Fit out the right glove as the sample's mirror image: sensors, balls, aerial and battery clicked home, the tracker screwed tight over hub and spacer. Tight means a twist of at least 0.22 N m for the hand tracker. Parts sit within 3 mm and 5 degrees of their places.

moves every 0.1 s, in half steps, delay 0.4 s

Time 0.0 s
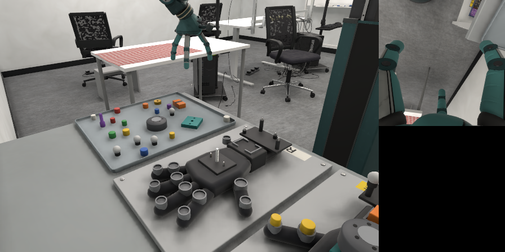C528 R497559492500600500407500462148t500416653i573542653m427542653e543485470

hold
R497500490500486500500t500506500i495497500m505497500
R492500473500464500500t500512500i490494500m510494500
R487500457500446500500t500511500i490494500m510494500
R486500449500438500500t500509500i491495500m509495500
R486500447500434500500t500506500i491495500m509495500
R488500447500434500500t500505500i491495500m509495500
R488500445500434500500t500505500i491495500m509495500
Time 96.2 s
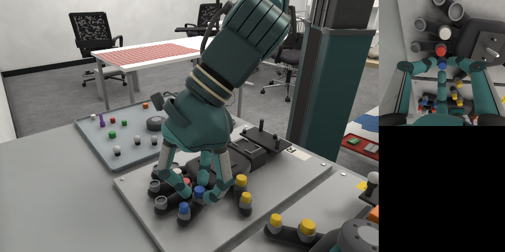C528 R501570326500600500597500522025t500480652i518510652m482510652e537508393

Rt500504500i496498500m505497500
Rt500504500i496498500m505497500
Rt500504500i496498500m505497500
Rt500501500i499500500m501499499
Rt500511494i485491491m515491490
Rt500522487i472484479m528484478
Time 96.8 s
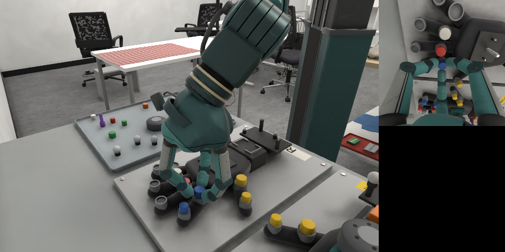C528 R501570326500600500597500522017t500484652i515509652m486508653e537508393

Rt500529480i464479468m536479467
Ri465480469m535480469
hold
R500496500
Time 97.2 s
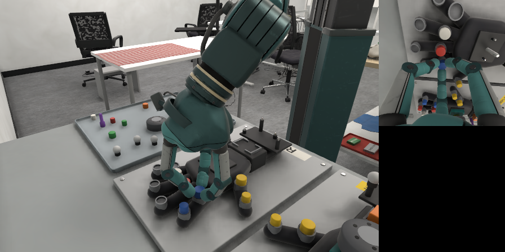C528 R501570326500600500597500522012t500486652i513508652m488507652e537508393

R500494500t500527482
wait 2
Rt500514492i480489487m520489487
Rt500500499i499500500m501500500
Rt500499500i501500500m499500500
Rt500499500i501501500m499501500
Rt500499500i501500499m499501499
Rt500498500i501501499m498501499
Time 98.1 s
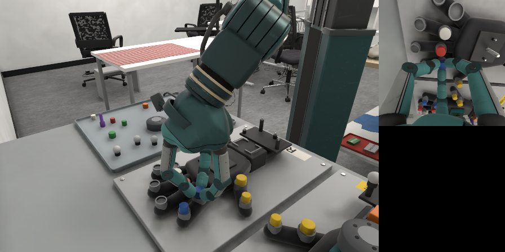C528 R501570326500600500597500522011t500487651i513508652m488507652e537508393

Rt500494501i504502500m495503500
hold
Rt500495501
hold
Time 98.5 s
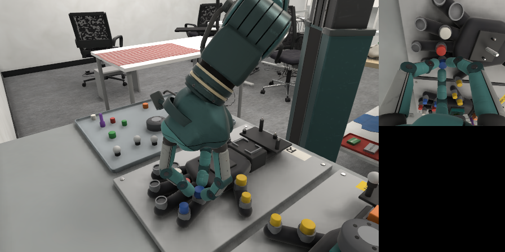C528 R501570326500600500597500522016t500485652i515509652m486508652e537508393

R494488504
R483464509
R462456521
R437468539500502500500m499500500
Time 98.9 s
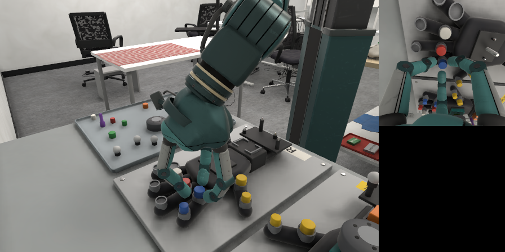C528 R501570326500600500597500522026t500479653i519511652m482511652e537508393

R420484554
R417494562500502500500
R422500568
R426502570500502500500
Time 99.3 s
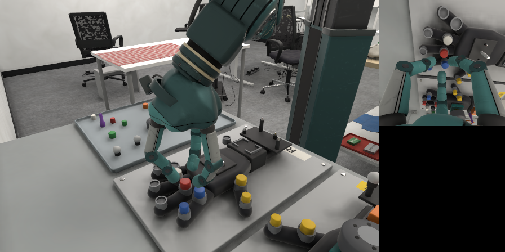C528 R496563329500600500598500522027t500478653i519511652m481511652e536509395

R432504573
R436506577500502500500
R437508581
R441508584500502500500
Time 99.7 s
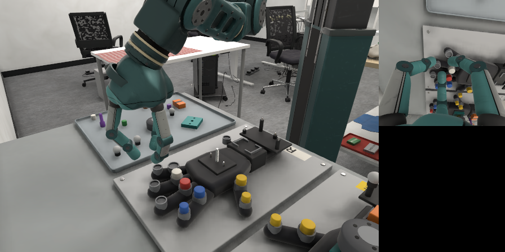C528 R478562343500600500598500521028t500478653i519511652m481511652e528513402

R445510586
R449510586500502502500
R453514589
R457516587502502500500
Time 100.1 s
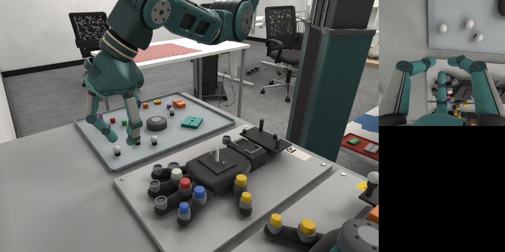C528 R464563360500600500598500520028t500478653i519511652m481511652e523518412

R462518575
R469518558500502500500
R479512536
R493506515
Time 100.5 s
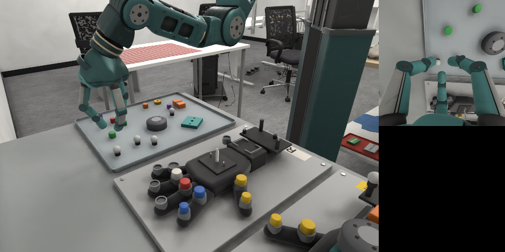C528 R454565376500600499598500518028t500478653i519511652m481511652e520522423

hold
hold
hold
hold
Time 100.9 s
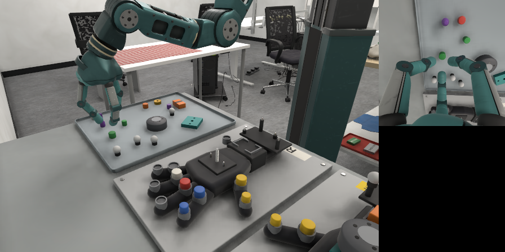C528 R448569389500600500599500517028t500478653i519511652m481511652e518524429

R500516500
R500532498
R502540500
R502538500
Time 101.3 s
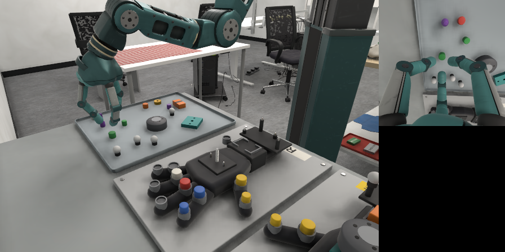C528 R448569390500600500599500517028t500478653i519511652m481511652e518524429

R500528500
R500518500
R500508500
hold
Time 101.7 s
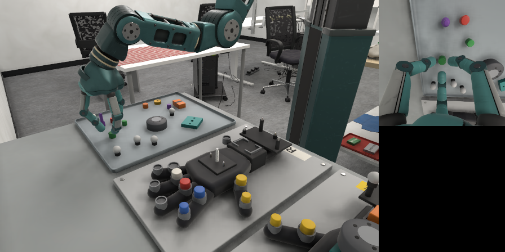C528 R448575389500600500599500517028t500478653i519511652m481511652e519525430

hold
Rt500504500i498499500m502499500
Rt500506500i496498500m504498500
Rt500506500
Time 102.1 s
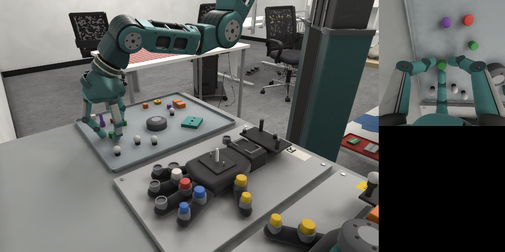C528 R448579389500600500599500517028t500478653i519511652m481511652e519525430

Rt500506500i496497500m504498500
Rt500506500i496497500m504498500
Rt500506500i495497500m504498500
Rt500500499i500500499m504498500
Rt500506497i494496497m505497498
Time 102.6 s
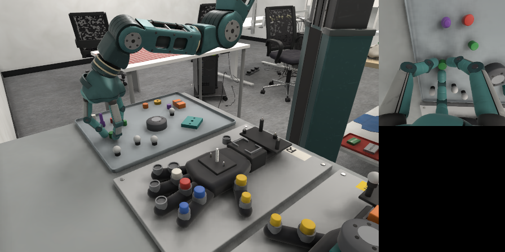C528 R448579389500600500599500517019t500484653i516509652m484509652e519525430

Rt500513493i484491491m513492492
Rt500516492i481489489m517490489
R500496498
R507472492500498500500m516491490
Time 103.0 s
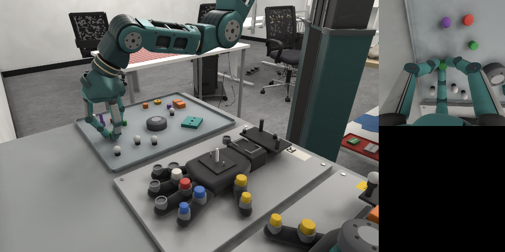C528 R448579389500600500599500517015t500486653i515509653m487508653e519525430

R518448481500496500500
R537446461500492500500
R555454444500490500500
R565462433500488500500
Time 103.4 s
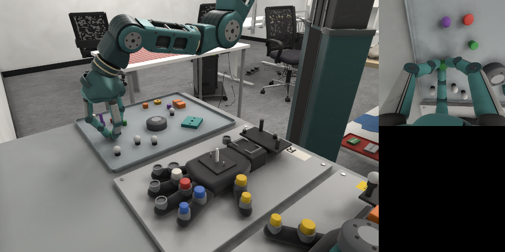C528 R448579389500600500599500517012t500488653i514508653m488507652e519525430

R568468431500486500500i482489489
R568474429500486498500i482489489
R568478429500486498500i482489489
R568480429500486500500i482489489
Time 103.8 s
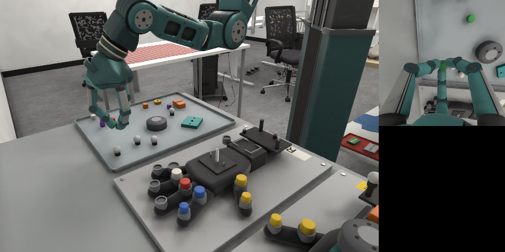C528 R455568382500600500597500522012t500488653i514508653m488507652e522525427

R570484427500488500500i482489489
R568490429500488498500
R565496433500488498500
R552502446500492500500
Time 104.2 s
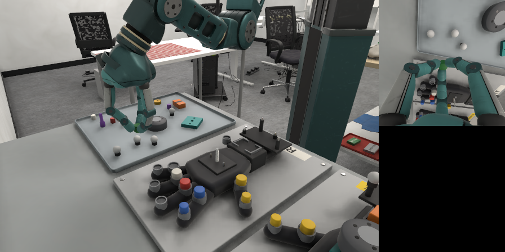C528 R472562364500600500594500534012t500488653i514508652m488507652e527525421

R537510461500496500500
R520508479
R504502494498498500500
hold
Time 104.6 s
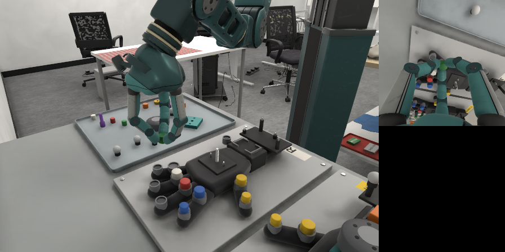C528 R486560350500600500591500542012t500488653i514508652m488507652e532522413

hold
R498518500
R496534498
R498538500
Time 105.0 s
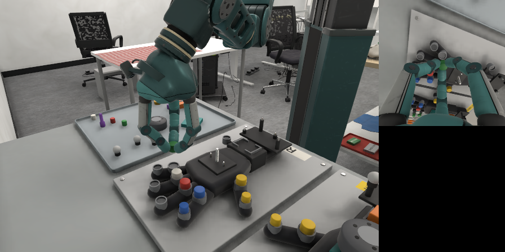C528 R490561346500600500590500543012t500488653i514508652m488507652e534521410

R498530500
R500522500
R500514500
R502510502
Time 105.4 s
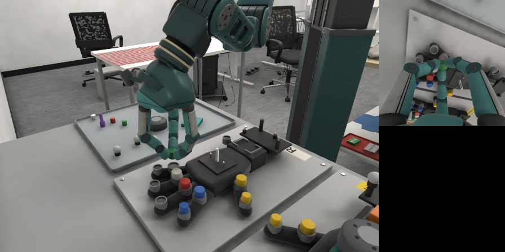C528 R489565346500600500590500543012t500488653i514508652m488507652e534522411

R500508500i481488488m517491489
Ri482488489m516492490
R500506500t501516491i480487487m518490488
Rt501518490i478486485m520489486
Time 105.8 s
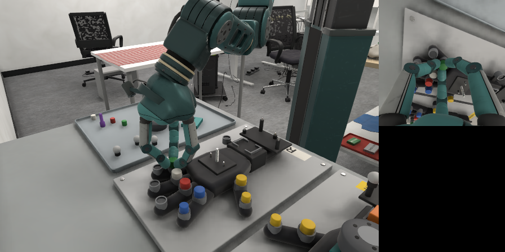C528 R489570346500600500590500543012t500488652i514508652m488507652e534522412

Rt501519489i476484483m523488484
R500508500t501523486i471482478m527485480
R500516502t501535474i459475459m539478461
R502526504t501540466i454473447m544475450
R504536504t501540466i454472446
R504544506i453473447
